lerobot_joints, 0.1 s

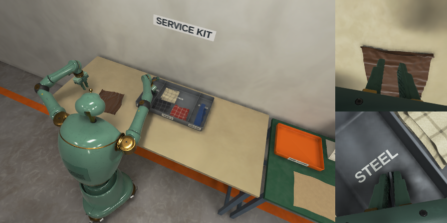R joints 117 -1 -111 29 118 -88 -96, 789 -144 22, 36 -19 -91, -46 -89 1, 11. L joints 132 67 -85 107 164 -136 3, 481 328 152, -1 -13 -99, 100 -6 0, 23. Torso joints 148. Base. Camera -350 -621 1287, 60 17 -78, 36 -93 7
{"right_j1.pos": 116.6, "right_j2.pos": -0.6, "right_j3.pos": -111.2, "right_j4.pos": 28.7, "right_j5.pos": 117.7, "right_j6.pos": -87.9, "right_j7.pos": -96.4, "right_grip.pos": 10, "left_j1.pos": 131.6, "left_j2.pos": 66.9, "left_j3.pos": -85.1, "left_j4.pos": 106.9, "left_j5.pos": 163.8, "left_j6.pos": -135.8, "left_j7.pos": 3.0, "left_grip.pos": 21, "t1.pos": 148.4, "forward.pos": 0.0, "left.pos": 0.0, "turn_left.pos": 0.0}

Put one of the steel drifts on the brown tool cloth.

{"right_j1.pos": 116.6, "right_j2.pos": -0.9, "right_j3.pos": -111.1, "right_j4.pos": 28.1, "right_j5.pos": 117.8, "right_j6.pos": -88.1, "right_j7.pos": -96.6, "right_grip.pos": 8, "left_j1.pos": 131.6, "left_j2.pos": 66.9, "left_j3.pos": -85.1, "left_j4.pos": 106.9, "left_j5.pos": 163.8, "left_j6.pos": -135.9, "left_j7.pos": 3.0, "left_grip.pos": 21, "t1.pos": 148.4, "forward.pos": 0.0, "left.pos": 0.0, "turn_left.pos": 0.0}
